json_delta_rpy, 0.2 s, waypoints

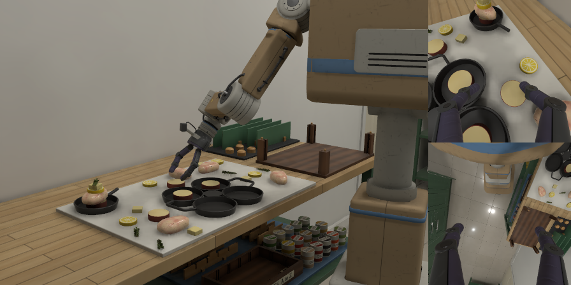R 283 29 536, 0 0 -100, 0 100 0, 126, tips 0 -74 146, 0 74 147. L -18 635 68, -50 38 -77, 61 79 -1, 72, tips 0 44 146, 0 -44 147. Base. Camera -1359 -126 544, 88 42 -24, 43 -90 0

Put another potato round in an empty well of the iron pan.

{"right": {"position": {"x": 0.1, "y": 0.1, "z": 0.0}, "rotation": {"roll": 0.1, "pitch": 0.0, "yaw": 0.0}}, "left": {"position": {"x": 20.9, "y": 16.6, "z": -14.4}, "rotation": {"roll": 0.0, "pitch": -0.2, "yaw": -6.4}, "thumb": {"thumb_x": 0.0, "thumb_y": 0.8, "thumb_z": 0.0}, "index": {"index_x": 0.0, "index_y": -0.6, "index_z": -0.1}}}
